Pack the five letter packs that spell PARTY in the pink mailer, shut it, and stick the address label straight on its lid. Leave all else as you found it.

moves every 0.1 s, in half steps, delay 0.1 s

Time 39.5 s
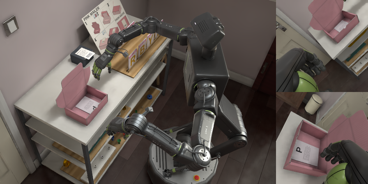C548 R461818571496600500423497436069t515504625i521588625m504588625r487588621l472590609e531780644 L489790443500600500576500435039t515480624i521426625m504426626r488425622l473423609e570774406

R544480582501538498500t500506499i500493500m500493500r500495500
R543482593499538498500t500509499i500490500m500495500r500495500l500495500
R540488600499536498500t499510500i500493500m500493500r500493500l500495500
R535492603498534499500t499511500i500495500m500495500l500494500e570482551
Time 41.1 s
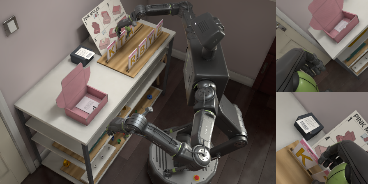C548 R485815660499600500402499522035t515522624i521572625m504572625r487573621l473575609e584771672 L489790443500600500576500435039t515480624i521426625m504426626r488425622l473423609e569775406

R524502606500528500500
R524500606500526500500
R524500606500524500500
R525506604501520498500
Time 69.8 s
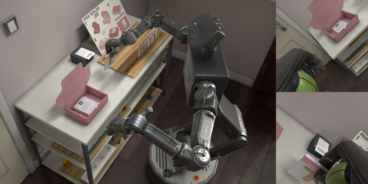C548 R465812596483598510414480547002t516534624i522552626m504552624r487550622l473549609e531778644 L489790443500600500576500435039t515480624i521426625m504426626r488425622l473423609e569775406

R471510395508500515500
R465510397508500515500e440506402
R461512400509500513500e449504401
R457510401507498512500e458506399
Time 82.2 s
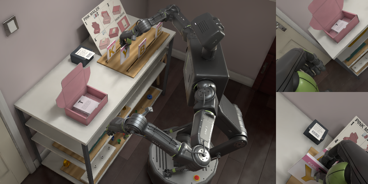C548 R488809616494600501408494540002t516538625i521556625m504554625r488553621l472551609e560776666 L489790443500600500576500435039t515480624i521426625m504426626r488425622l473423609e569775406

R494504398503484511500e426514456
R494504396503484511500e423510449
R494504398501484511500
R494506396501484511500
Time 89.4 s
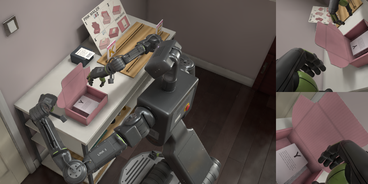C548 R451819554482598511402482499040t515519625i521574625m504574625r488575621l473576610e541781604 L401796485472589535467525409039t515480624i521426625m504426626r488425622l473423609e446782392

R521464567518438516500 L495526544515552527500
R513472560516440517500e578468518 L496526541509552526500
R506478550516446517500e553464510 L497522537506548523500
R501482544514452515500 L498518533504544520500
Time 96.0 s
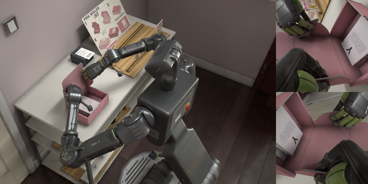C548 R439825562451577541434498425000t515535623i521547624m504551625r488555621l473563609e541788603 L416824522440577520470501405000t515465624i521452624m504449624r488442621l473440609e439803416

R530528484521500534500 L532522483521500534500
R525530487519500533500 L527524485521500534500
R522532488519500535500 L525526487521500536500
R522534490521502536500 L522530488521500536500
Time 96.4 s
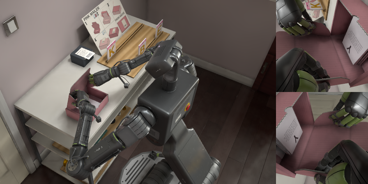C548 R445829559434556550435492424000t515535623i521547624m504551624r488555621l473563609e551804601 L421828519423556530469508405000t515465624i522453624m504450625r488442621l473441609e449812407

R520536489521502536500 L522532490521500534500
R517538491521502534500 L520532489519498533500
R517540493521500534500t502515495i499492497r500499500 L517534491521498536500
R514540494521500536500 L512534493520498537500
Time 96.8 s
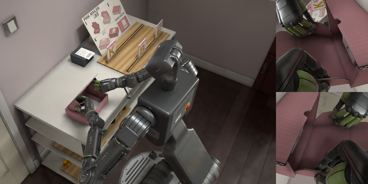C548 R449835557423530557437486423000t514535623i521548624m504551625r488555621l473563609e562821592 L426834517412530536466514407000t515465624i522453624m504450625r488442621l473441609e466826401

R512538495521502534500 L511534493519500535500
R507526498515502519500 L508524494511500520500
R502514499 L503512497502498507500e534516506
Rt502517494i499490495m501494497r500499500 Lt501486495i498507496m500503498l500501500e498500501
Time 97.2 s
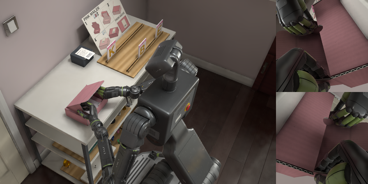C548 R451840556420508559440484421000t514535623i521547624m504551625r488554621l473563609e569831583 L428839516408509539463517409000t515465624i522453624m504449625r488442621l473441609e485837403

R498502501500500500500 Lt500488497i498506497m500503499
R500502500 Lt500489497m500502499
hold
Rt502513496i500493497m500496498 Lt501488496m501503498
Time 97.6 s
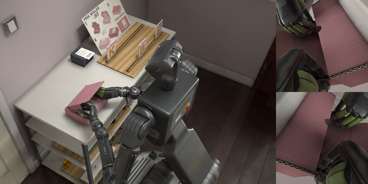C548 R450840556420508559440484421000t514535623i520547624m505551624r488554621l473563609e569831583 L427839516408508538463516408000t514466624i521453624m504449625r488442621l473442609e485837403

Rt501505499i500498499m500499500
R502500499t500499500i500501500m500501500r500501500l500501500 Lt501485495i499509496m501505498
R504500499t500497500i500503500m500503500r500504500l500504500
R510500495t500501500i500501500m500500499r500501500l500501500
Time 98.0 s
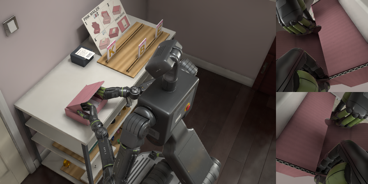C548 R451841556420508559440484421003t513532624i520548624m504552624r488555621l473564609e570831583 L427839516408508538464516408000t514465624i520453624m505449625r488442621l473442609e485837403

R539492474t501500499i500502500m500502500r500502500l500502500
R569482460496502501500t501496499i500508500m500508500r500507500l500505500
R566472483476508503500t502489499i500517501m500513500r500512500l500509500 Lt503483494i500510495l500501500
R547462518456514507500t502493500i500512501m500510501r500507500l500502500 Lt503481494i500511495m500505498r500501500
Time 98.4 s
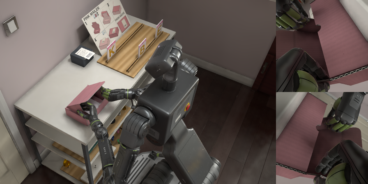C548 R462837551421512560439477424014t514528623i520556624m504559624r488562621l473570609e578831582 L428839516408508538463516408000t514465624i520453624m505449625r488442621l473442609e485837403

R528458544445518510500t501492501i501514501m500512501r500509500l500504500 Lt503483494
R518458551440518511500t500497501i501509501m500509501r500507500l500503500 Lt502481494i497511495
R510458536438518510500t500499501i501508501e507500496 Lt503479492i497512494m500506497r500501500l500501500
R504458516438520510500t500500501i500505500m500504500r500504500l500503500e489512488
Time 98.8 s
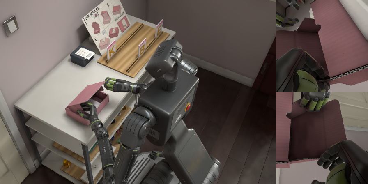C548 R467830560428534560433445450035t515521624i521570625m504571625r488572621l473574609e584830581 L428839516408508538463516408000t514466624i521454624m505450625r488443621l473443609e485837403

R499456504438520510500e478524477 Lt503482494i498510495m500505498
R498456499439518509500t500499500i500502500m500502500r500502500 Lt503485495i500509496m500504498
R498456499439518509500 Lt504484495
R497458497441518509500t500500499m499500500r500500501 L500500500t503482494i497510495m500505498r500501500
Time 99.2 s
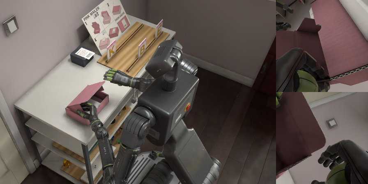C548 R467821560433556549433426492038t515520625i521573625m504574625r488574621l473576609e578836576 L428839516408508538463516408000t514466624i523454624m504450625r488444621l473444609e485837403

R491464487447516509500i500499500m500499500 Lt504479492i496512494m500505497l500501500
R483470472458514508500t500504500i500496500m500496500r500496500l500497500 Lt504478492m500506497
R472482449476508503500t500506499m500499499e432528444 Lt504482494i497511495m500505498
R462492432t500504500i500495500m500496500r500495500l500495500e428522440 Lt504485495i498509495m500504498
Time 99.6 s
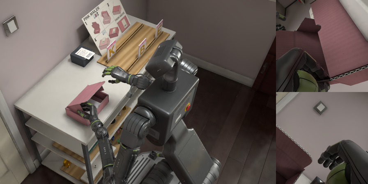C548 R463815553434566535437425522032t515523624i521571626m504571625r488571622l473574609e566843564 L428839516408508538463516408000t514466624i522455624m504450625r488445621l473444609e485837403

R458498426t500504500i500496500m500495500r500496500l500495500e435518438
R461498429i500497499m500499500r500495500l500495500e443512441 Lt504482494i496510495
R475498453i500495500m500496500r500495500l500496500e464506462 Lt504480493i496512494m501505498r500501500
R491500481t500503500i500495500m500495500r500495500l500495500e486502485 Lt505478492i496513493m501506497l500501500
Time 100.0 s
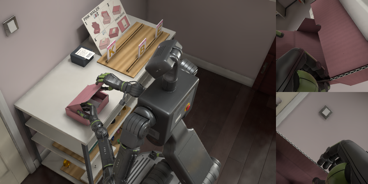C548 R455815539434566536437425522025t515527624i521566625m504568625r488566622l473568609e554846552 L428839516408508538463516408000t514466624i524455624m504450625r488445621l473444609e485837403

R499500498t500504500m500496500r500495500 Li495513493
R500498500i500495500m500495500r500495500l500496500 Lr500501500
Rt500504500i500495500m500495500r500495500l500496500 Lt505485495i499509496m500504498
R501500498t500504500i500495500r500495500l500496500
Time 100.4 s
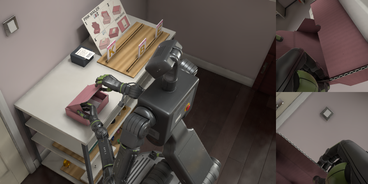C548 R455815538434566536437425522015t515531624i521560626m504562625r488560622l473563609e553846552 L428839516408508538463516408000t514466624i520454624m504450625r488446621l473445609e485837403

R499500498t500504500i500495500m500495500r500495500l500496500 Lt506483495i499510495
Rt500504500i500495500m500495500r500495500l500496500 Lt505486496i501508496m501503498
R500498500t499504500i500494500m500495500r500495500l500496500 L502498501t502495499i501503499m500501500
R500498500t499504500m500495500r500496500l500496500 Lt500501500i500499500m500499500r500499500l500499500
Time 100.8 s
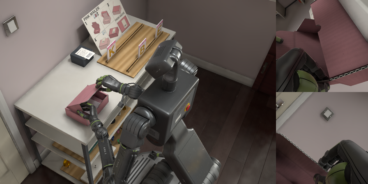C548 R455815538434566536437425522006t516535624i521555626m504556625r488554622l473559609e553846551 L428839516408508538463516408000t514466625i519454624m504450625r488446621l473445609e485837403

Rt500504500i500500499m500495500l500496500 L504498499t500503500i500497500m500497500r500496500l500498500
Rl500496500 L509496497t500500499i500499500m500500499r500499500l500499500
Rt501508497i499493498m500499499r500496500l500494500 L543490484t500501500i500498500m500498500r500497500l500497500
R502500501t502516494i499487497m500498498 L569480465t501505500i499493500m500492500r500494500l500493500
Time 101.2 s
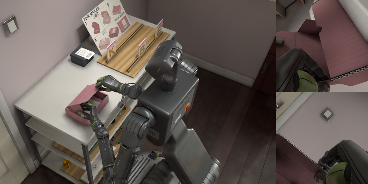C548 R454815538434566536437425522000t515538624i521554625m504552626r488551622l473553609e553846551 L431839514408508538464516408004t513469625i519452624m504448625r488444621l473443609e488836401

Rt503521491i499484495m500496497 L545470443t501511499i500488500m500488499r500491500l500491500
Ri499485494m501495497r500496498 L499462427t502504499i501489501m500492500r500496500l500494500
Rt502522491i498484493m501494497r501495498l500499500 L461460423499498496500t501506499i502485501m500489500r500492501l500491500
L443460432502494488500t501500500
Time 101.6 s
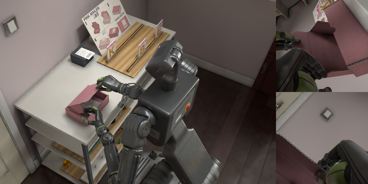C548 R455815538434566536437425522000t516539624i521552626m505551624r487549622l473550609e553846551 L434832499408510538464517408024t515476624i520439625m504437625r488436621l473434609e492826387

L444464464505484470500t500501500i501491500m500493500r500493500l499492500
Ri500485494m500496499 L451472496508476452500t500501500i501494500m500495500r500495500l499495500
L454480513509472444500
L459486519507472442500t500502500i500497500m500497500r500497500l500497500
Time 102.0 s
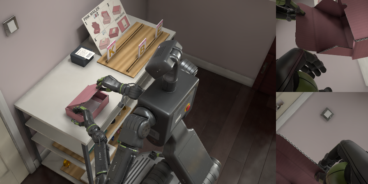C548 R455815538434566536437425522000t516539624i523552626m505551625r488548622l473549609e553846551 L422826494410536525486530406034t515478624i521429625m504428625r488428622l472426609e473816385

L459486519507472442500
L459486517507472442500t500503500i500497500m500498500r500497500l500497500
L457486516510472440500r500498500
L457486516509472442500t500503500i500497500m500498500r500497500l500498500
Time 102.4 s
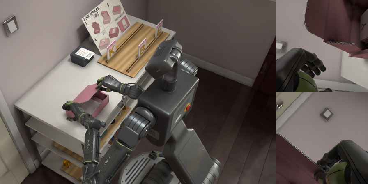C548 R455815538434566536437425522000t517538624i524552626m504550625r488548622l473549609e553846551 L414825497430571512521536409039t515480624i521426625m504426625r488425622l472423609e459815396

L455486518509472442500
L455486518509474442500t500502500i500498500m500497500r500498500l500498500
L459488519509474442500
L464490521509472442500t501502500i500498500m500498500r500498500l500498500
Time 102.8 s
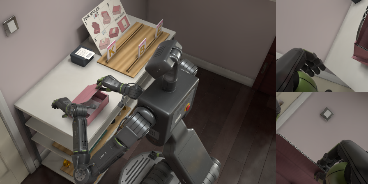C548 R455815538434566536437425522000t517538624i524552626m504550625r488548622l473549609e553846551 L405823500465593507553526419044t514482624i521424625m504423625r488423622l472421609e449816410

L473494527509472442500
L482500532509472444500t500502500i500498500m500498500r500498500l500498500
L489504536509472444500
Rt500523491i495484493m500497499r500496498 L491506537509472444500t500502500i500498500r500498500l500498500
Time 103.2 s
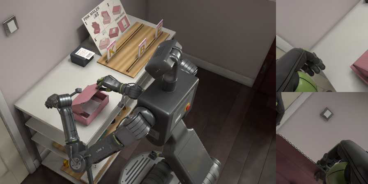C548 R455815538434566536437425522000t517538624i524552626m505550625r488548622l473549609e553846551 L402824507506599512576503435048t515484624i521422625m504421625r487421622l472419609e443816426

L491508537509472444500
L491508537509472444500t500502500m500498500r500498500l500498500
L493510536509472444500
L493512536509472444500t500502500i500498500r500498500l500498500
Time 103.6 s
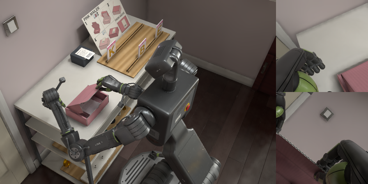C548 R455815538434566536437425522000t517538625i525551626m504550625r487547622l473549609e553846551 L401825515544586524582472451051t515486624i521420625m504420625r487419622l472417609e441815439

Rr502495497 L493512536511472445500
L493510536511472445500t500502500i500498500m500498500r500498500l500498500
L494512534509472444500l500499500
Rt499523490i495483492m500498498r501496498 L497512530508474448500
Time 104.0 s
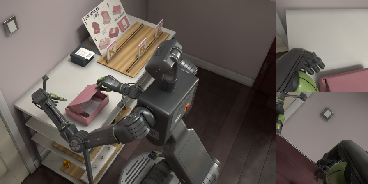C548 R455815538434566536437425522000t517538625i525551626m504550625r488547622l473549609e553846551 L400828524569559542572441464055t515488624i521418625m503418625r487417621l472415609e441813450

L500506519506484468500
L502500507501494490500
Ri500485494
hold
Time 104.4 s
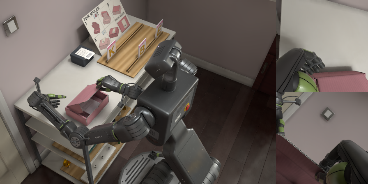C548 R454815537434566536437425522000t514539624i519552626m504551625r488548622l473549609e553846551 L400828526574547549565432467055t515488624i521418625m503418625r487417621l472415609e441813453

L506500506t500503500i500497500m501498500r500498500l500498500
L525512535499502498500
L549522567497504495500t500504500i500496500m500496500r500496500l500497500
L560528583497504495500
